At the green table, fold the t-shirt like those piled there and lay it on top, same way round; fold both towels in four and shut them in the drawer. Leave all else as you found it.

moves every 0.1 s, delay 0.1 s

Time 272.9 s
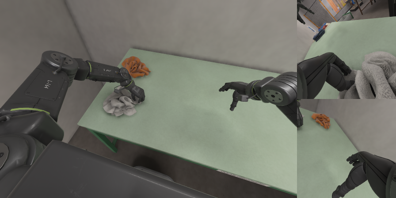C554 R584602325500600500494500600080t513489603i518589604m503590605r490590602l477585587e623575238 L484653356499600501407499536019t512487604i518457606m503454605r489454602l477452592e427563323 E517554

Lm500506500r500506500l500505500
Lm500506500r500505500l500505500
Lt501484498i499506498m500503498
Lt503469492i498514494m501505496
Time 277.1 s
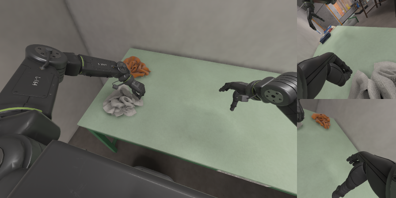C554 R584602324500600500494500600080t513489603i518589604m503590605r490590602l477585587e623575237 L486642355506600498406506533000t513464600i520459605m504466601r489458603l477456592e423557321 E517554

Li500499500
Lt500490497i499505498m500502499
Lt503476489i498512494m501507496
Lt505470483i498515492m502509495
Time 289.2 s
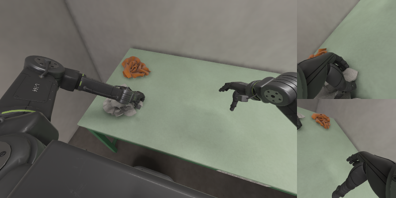C554 R584602324500600500494500600080t513489603i518589604m503590605r490590602l477585587e623575238 L487655354500600501448500415042t512491605i517437605m504436605r490436602l477430592e417564318 E517554

Lt500495500i500505500m500505500r500505500l500506500
Lt500495500i500505500m500505500r500505500l500506500
Lt500495500i500505500m500505500r500505500l500505500
Lt500495500i500506500m500505500r500505500l500505500
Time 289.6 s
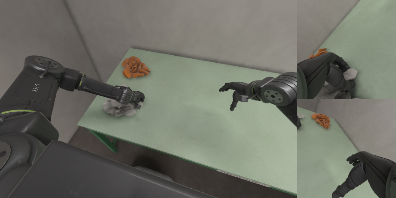C554 R584602324500600500494500600080t513489603i518589604m503590605r490590602l477585587e623575238 L487655354500600501448500415033t512486605i517441606m504442605r490442602l477437592e417564318 E517554

Lt500495500i500506500m500505500r500505500l500505500
Lt500494500i500506500m500505500r500505500l500505500
Lt500494500i500507500m500505500r500505500l500505500
Lt500494500i500507499m500505500r500505500l500505500
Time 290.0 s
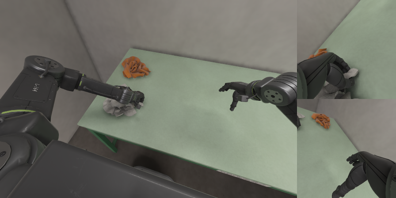C554 R584602324500600500494500600080t513489603i518589604m503590605r490590602l477585587e623575237 L487655354500600501448501415022t512481605i517446606m504448605r490448602l477443592e417564318 E517554

Lt500494500i500508499m500505500r500505500l500505500
Lt500494500i500508499m500505500r500505500l500505500
Lt500494500m500505500r500505500l500505500
Lt500493500i500505500m500505500r500505500l500505500
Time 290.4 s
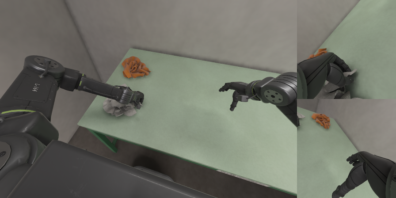C554 R585602325500600500494500600080t513489603i518589604m503590605r490590602l477585587e623575238 L487655354500600500448500415010t512476605i517454605m504454605r490454602l477449592e417564318 E517554

Lt500491499i500505499m500505500r500505500l500505500
Lt500490499i500506499m500506500r500505500l500505500
Lt500488498i500506498r500505500l500505500
Lt502480494i499509497m500504497l500505500
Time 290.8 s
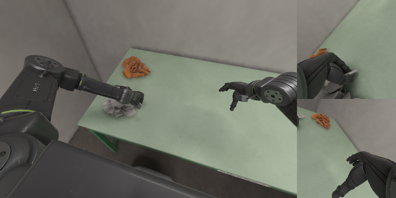C554 R585602325500600500494500600080t513489603i518589604m503590605r490590602l477585587e623575238 L487655354500600500448500415005t512475606i518457606m503458606r490459603l477456592e417563319 E517554

Lt504465484i498517492m501508494l500504500
Lt506454473i497524487m501512492
Lt507455474
hold
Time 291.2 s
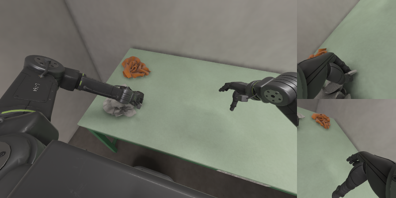C554 R585602325500600500494500600080t513489603i518589604m503590605r490590602l477585587e623575238 L487655354500600500448500415003t512473606i518458606m505458606r489460603l477460592e417563319 E517554

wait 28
L499500500
L499497500
L500494499
L500491499
L501488498
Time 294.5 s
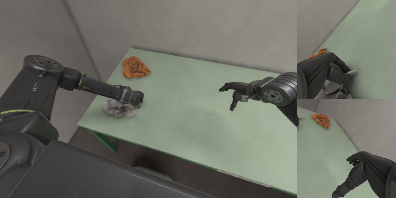C554 R584602324500600500494500600080t513489603i518589604m503590605r490590602l477585587e623575237 L487654353500600500448500415002t512472606i518457606m504458606r489460603l477460592e417563318 E517554

L501487498
L501486499
L502485499
L503483499e496494499
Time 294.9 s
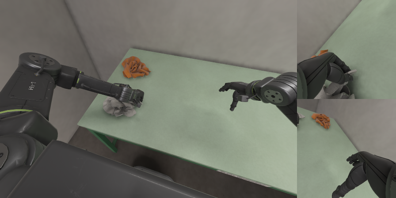C554 R584602324500600500494500600080t513489603i518589604m503590605r490590602l477585587e623575237 L487650353500600500448500415002t512472606i518457606m504458606r489460603l477460592e416561318 E517554

L505481498
L506480498
L507478498
L507476498
